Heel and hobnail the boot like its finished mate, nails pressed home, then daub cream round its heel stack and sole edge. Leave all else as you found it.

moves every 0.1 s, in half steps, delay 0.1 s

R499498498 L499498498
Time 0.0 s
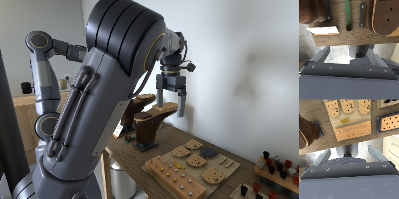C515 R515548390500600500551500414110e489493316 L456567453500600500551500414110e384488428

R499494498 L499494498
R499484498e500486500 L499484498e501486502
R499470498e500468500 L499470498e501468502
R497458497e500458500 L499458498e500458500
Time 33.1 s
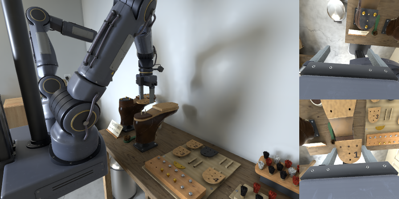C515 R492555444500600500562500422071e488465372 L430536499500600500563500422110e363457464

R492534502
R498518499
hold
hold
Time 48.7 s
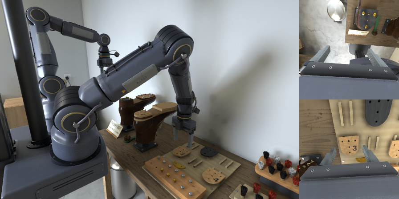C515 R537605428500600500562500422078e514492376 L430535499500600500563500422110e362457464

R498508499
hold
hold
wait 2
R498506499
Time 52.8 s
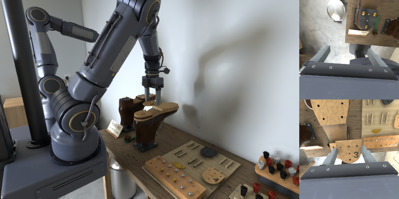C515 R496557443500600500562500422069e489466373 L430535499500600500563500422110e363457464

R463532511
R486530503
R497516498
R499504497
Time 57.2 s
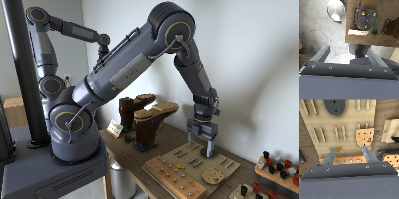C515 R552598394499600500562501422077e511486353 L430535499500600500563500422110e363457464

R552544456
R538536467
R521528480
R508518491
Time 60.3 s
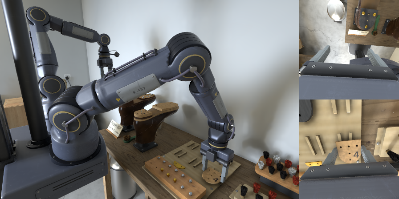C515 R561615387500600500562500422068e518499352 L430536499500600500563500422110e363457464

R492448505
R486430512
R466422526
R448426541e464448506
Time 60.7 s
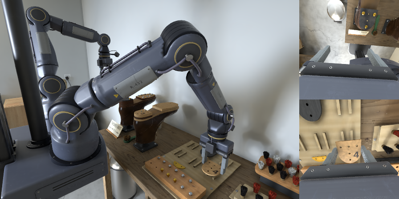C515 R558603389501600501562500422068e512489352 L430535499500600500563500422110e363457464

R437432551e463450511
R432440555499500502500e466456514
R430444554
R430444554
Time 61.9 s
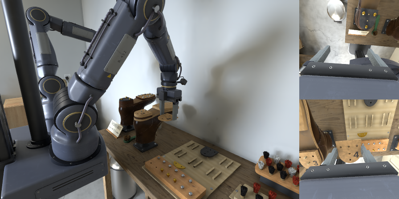C515 R514564425500600500562500422068e490466361 L430536499500600500563500422110e363457464

R429444556e489492519
R428448557
R428468557
R429492556
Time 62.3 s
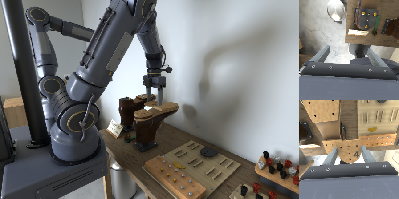C515 R500553436500600500562500422068e488464365 L430535499500600500563500422110e363457464

R449528539
R471554522
R489554507
R497538501
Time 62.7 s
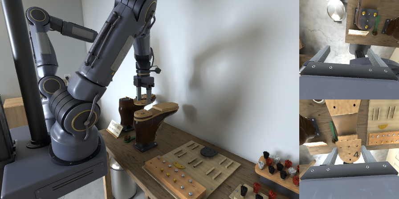C515 R489559446500600500562500422068e489467376 L430536500500600500563500422110e363457464

R498518499
R499504497
hold
hold
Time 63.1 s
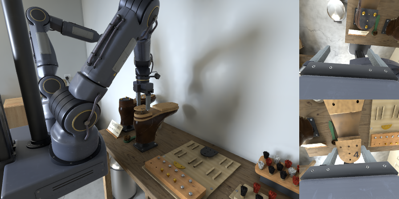C515 R489563446500600500562500422068e490467377 L430536499500600500563500422110e363457464

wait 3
R500500496
hold
R499498497
hold
hold
R500506500
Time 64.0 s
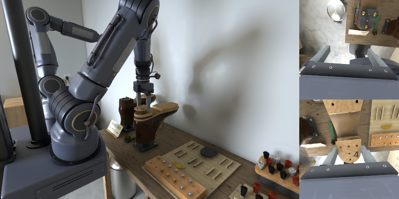C515 R489563446500600500562500422068e490467377 L430536499500600500563500422110e363457464

R500514500
R499516497
R498514496
R499514497
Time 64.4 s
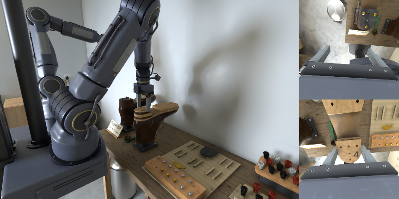C515 R489566446500600500562500422068e491468378 L430536500500600500563500422110e363457464

R498514499
hold
hold
R499500497
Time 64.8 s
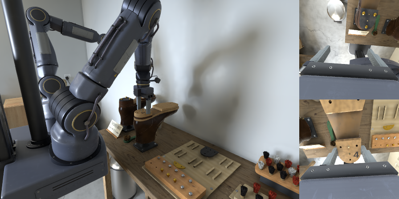C515 R489568446500600500562500422068e491469379 L430536500500600500563500422110e363457464

hold
R499500497500502500511
hold
hold
hold
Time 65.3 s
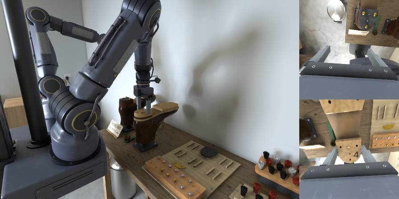C515 R489568446500600500562500421069e491469379 L430536500500600500563500422110e363457464

R498496499
R498484499
R501468498
R508446495
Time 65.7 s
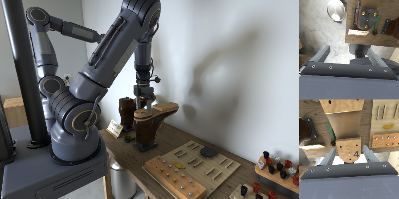C515 R489567446500600500562500421079e491468378 L430536500500600500563500422110e363457464

R520432493500498500497
R552446487e504498470
R582472479
R596504476
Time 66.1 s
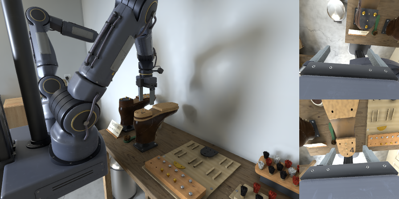C515 R495555445500600500562500422079e489466372 L430536499500600500563500422110e363457464

R599528475
R599536475
R596536476
R596536476
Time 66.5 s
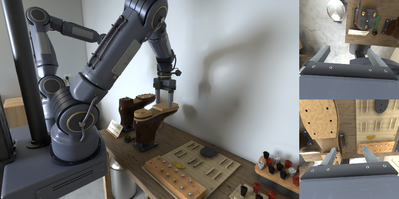C515 R520560439499600500562500422076e498472370 L430536499500600500563500422110e363457464

R597538474
R599538475
R599538475e545548503
R596540476e545552503
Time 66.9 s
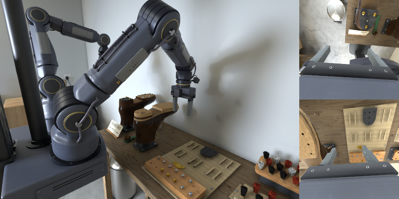C515 R541569434499600500562500422076e507481371 L430536499500600500563500422110e362457464

R595544478e542556509
R585552479e539560512
R577566481
R562578486
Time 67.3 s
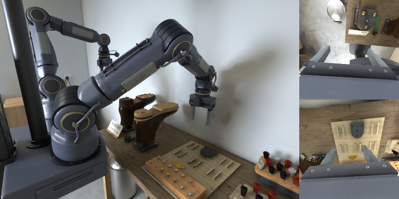C515 R560578429499600500562500422076e514491373 L430536499500600500563500422110e362457464

R547588488
R527588493
R511580497
R503560499
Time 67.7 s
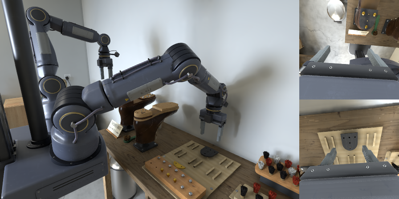C515 R571599427499600500562500422076e521508377 L430536499500600500563500422110e362457464

R498538499
R498516499
hold
hold
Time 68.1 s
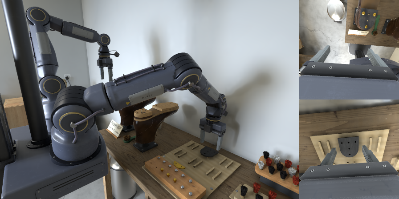C515 R571607427500600500562500422076e522511378 L430535499500600500563500422110e362457464

hold
hold
hold
R497498501
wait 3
R497506501
R496516500
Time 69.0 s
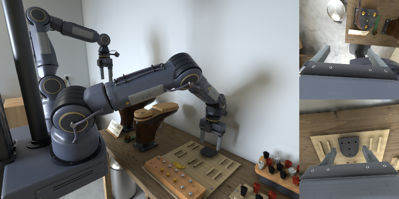C515 R571607427500600500562500422076e522511378 L430536499500600500563500422110e362457464

R498526499
R498530499
R497528498
R498518499
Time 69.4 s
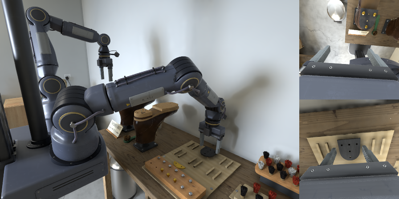C515 R571613427499600500562500422076e523515379 L430536499500600500563500422110e362457464

R498510499
R498502499
hold
R498498499501500498460
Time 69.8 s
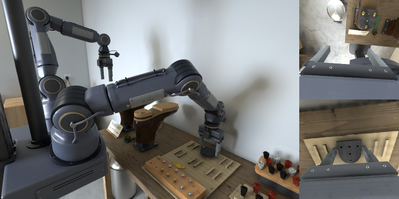C515 R571615427500600500562500422076e523516380 L430536499500600500563500422110e362457464

R498498499501500498460
R499498497500500500460
R498498499
R497498501500500500460
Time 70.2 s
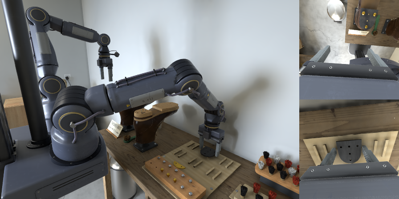C515 R571615427500600500562500422068e523516379 L430536499500600500563500422110e362457464

R497498501500500500490
R498496499500500500490
R498484499500500500490
R498468499
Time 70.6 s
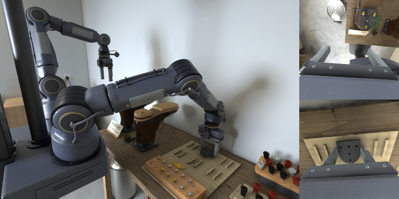C515 R571615427500600500562500422064e523515379 L430536499500600500563500422110e362457464

R498446499e495474490
R498426499e492464486
R496410500
R492402502
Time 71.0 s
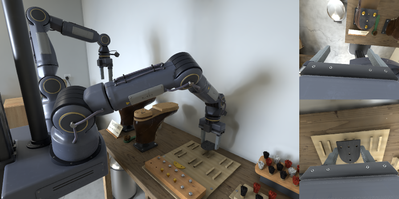C515 R571602427500600500562500422064e521506376 L430535499500600500563500422110e362457464

R479398504
R463402508
R444414511
R428426515
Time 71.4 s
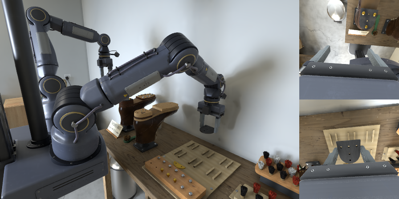C515 R566583428500600500562500422064e516496374 L430536499500600500563500422110e362457464

R417442518
R409454520e465452488
R403462521e465458488
R402466520
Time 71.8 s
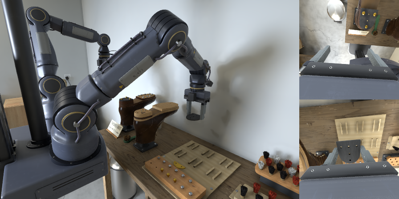C515 R546568433500600500562500422064e506480371 L430536499500600500563500422110e363457464

R403466521
R403466521
R402466520
R402466520
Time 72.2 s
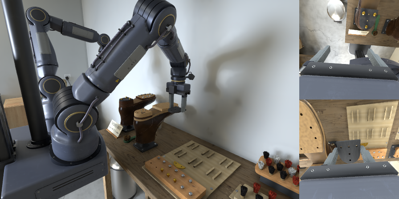C515 R525561438500600500562500422064e497472370 L430536499500600500563500422110e363457464

R404468520
R403468521
R401474522
R402486520
